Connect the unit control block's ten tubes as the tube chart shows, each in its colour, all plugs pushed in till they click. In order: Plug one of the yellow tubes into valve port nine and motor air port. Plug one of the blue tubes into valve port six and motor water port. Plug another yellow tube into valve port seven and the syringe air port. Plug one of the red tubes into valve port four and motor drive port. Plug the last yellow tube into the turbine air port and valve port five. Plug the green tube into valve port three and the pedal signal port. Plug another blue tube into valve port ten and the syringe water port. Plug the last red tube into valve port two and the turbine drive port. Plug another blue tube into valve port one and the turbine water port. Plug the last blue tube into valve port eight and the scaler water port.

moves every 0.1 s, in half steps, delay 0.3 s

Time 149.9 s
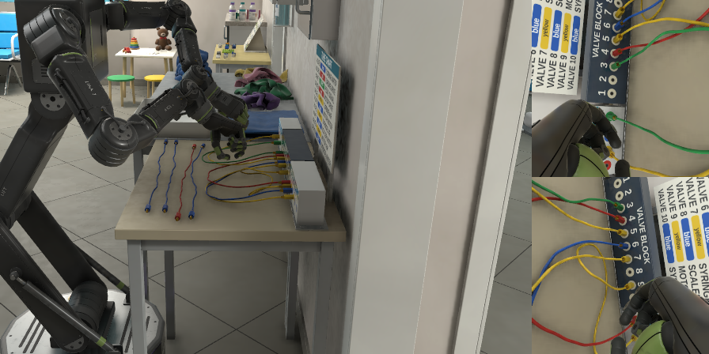C519 R478621634530586460580501560006t517532606i518562608m507544574r490540566l479539559e413591572 L479623728533583545418501558006t517468606i518438607m507457574r490459566l479461559e420539779

R472508427498526500500 L459504510500464500500
R472508429498524498500 L459506508500464502500
R470510429498524498500 L459506510500464502500
R470510429498524498500 L459508510500464500500
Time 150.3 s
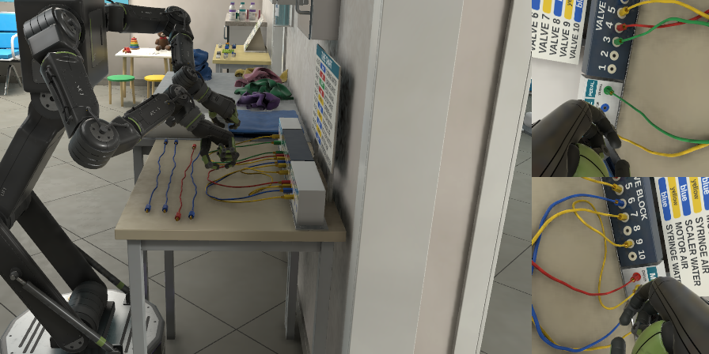C519 R472622618522586453589501545006t517532606i518562608m507544574r490540566l479539559e405589563 L469624731520583552406501533006t517468606i518438607m507457574r490459566l479461559e420545779

R470512429498526498500 L459510510500464500500
R468514432498526498500 L461512507500464500500e510522485
R465516432498524500500 L461514507500464502500e512516484
R468516444498520500500 L467512507500470502500e512514482
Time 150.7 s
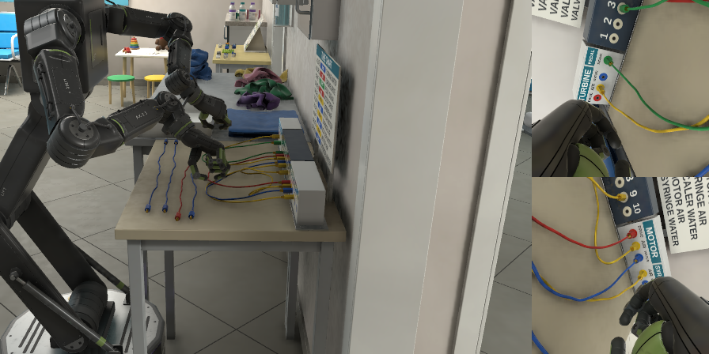C519 R465625603514585449596500528006t517532606i518562608m507544574r490540566l479539559e396586555 L460626733504583555400501507006t517468606i518438607m507457574r490459566l479461559e422550776

R473514463498516500500 L474510504500476500500e507514489
R479510483498510500500 L484508502500486500500e503512492
R489502495498504500500
R496500501
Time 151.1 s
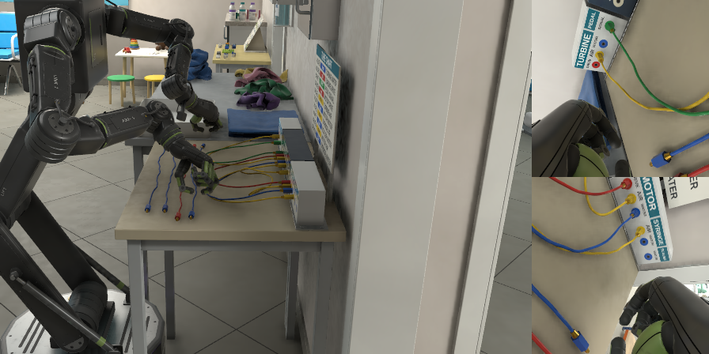C519 R458628588506584447599500510006t517532606i518562608m507544574r490540566l479539559e388581549 L451629735490584554402500481006t517468606i518438607m507457574r490459566l479461559e424554773

L498498500
hold
hold
hold
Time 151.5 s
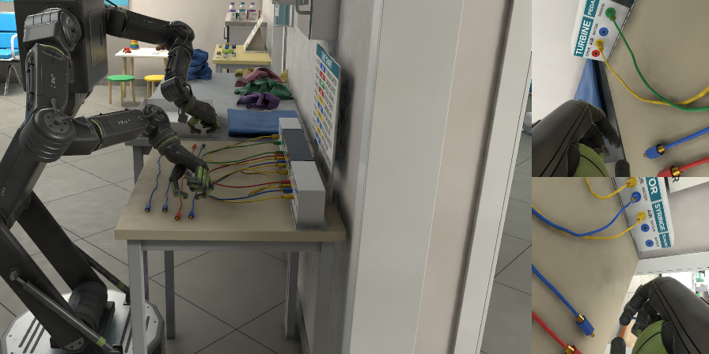C519 R456630586503584446600500506006t517532606i518562608m507544574r490540566l479539559e387580548 L449630735486584553403500475006t517468606i518438607m507457574r490459566l479461559e424556772

R500498502
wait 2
R496500503 L498502500500496500500
R496514513500502498500 L499516494500486500500
R495530525 L498532486500474500500
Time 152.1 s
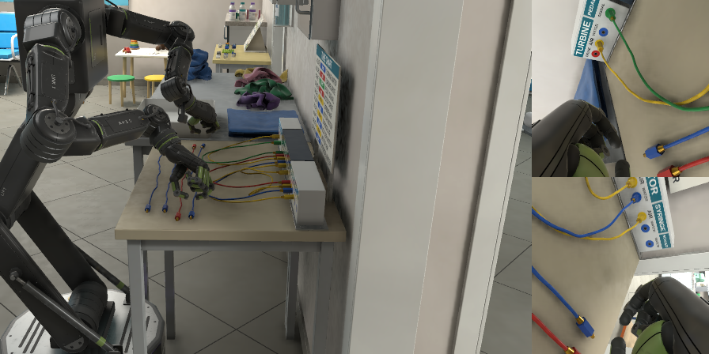C519 R456630586503584446600500506006t517532606i518562608m507544574r490540566l479539559e387581549 L449630735486584553403500475006t517468606i518438607m507457574r490459566l479461559e424556771

R496538529500502500500 L500540482498468500500
R498538527500502500500 L498540484498468500500
R496530517 L497532490500480500500
R497524506 L497524496
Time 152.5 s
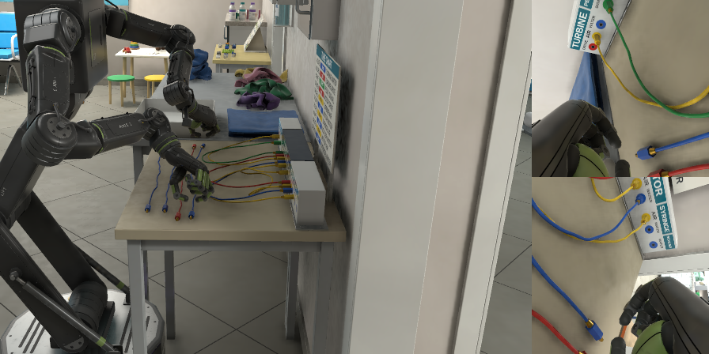C519 R456633589503584446600500505006t517532606i518562608m507544574r490540566l479539559e387584551 L449634733481584551406500465006t517468606i518438607m507457574r490459566l479461559e426560768

R498516500 L498516500
R498510500 L498510500e503500495
L498506500
Li500500501
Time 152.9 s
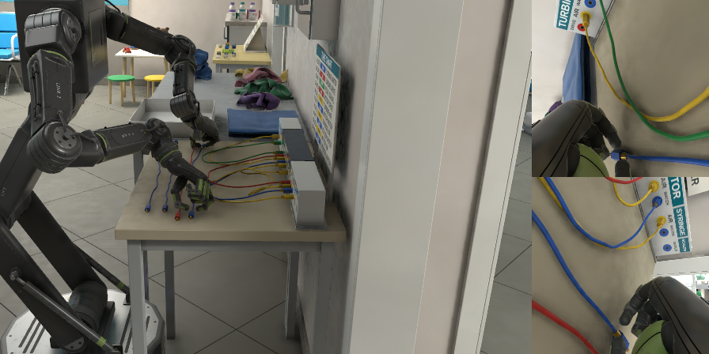C519 R455641592502584446600500504006t517532606i518562608m507544574r490540566l479539559e387589555 L449641730473584547413499451006t517468606i518438607m507457574r490459566l479461559e426567763

hold
Rt500505500i500496500 Lt500496501i500504501
hold
R496502501i500496500 Li500504500
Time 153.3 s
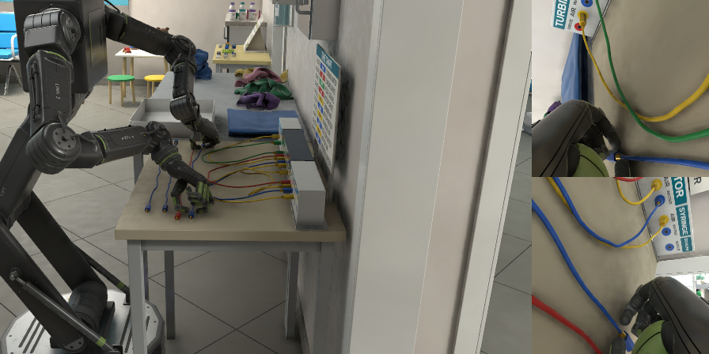C519 R455642592503584446600499504006t517532606i518562607m507544574r490540566l479539559e387590556 L449642730473584547413500451005t517468606i518438607m507457574r490459566l479461559e427567762

R496502501i500496500 Lt501502500i501505500
Ri500496501 L494504501i500501500
Rt500496500i500496501 Lt501499498i500502499m500500499
Ri500496501 Lt501495498i501504499m500500497r500500497l500500498
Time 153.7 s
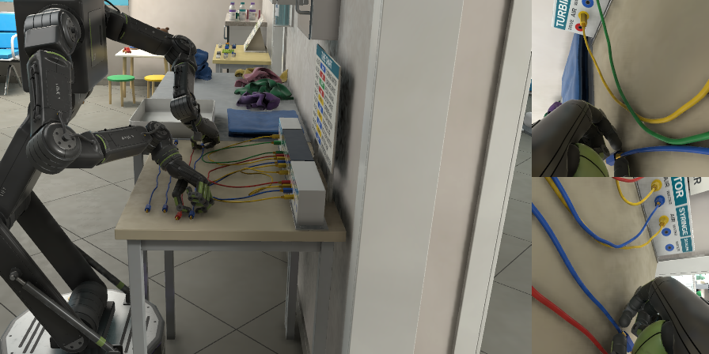C519 R456642592503584446600499504000t517536606i518559607m507544574r490540566l479539559e387590556 L449642730473584547413500451001t517465607i518440608m507457574r490459566l479461559e427567762

Ri500495500 Lt501494497i501505498
Ri501495500 Lt501495498i501505498m500500497r500500497l501500497
Ri501496500 Lt501496499m500500497r500500497
Ri500496499 Lm500500497l501499498
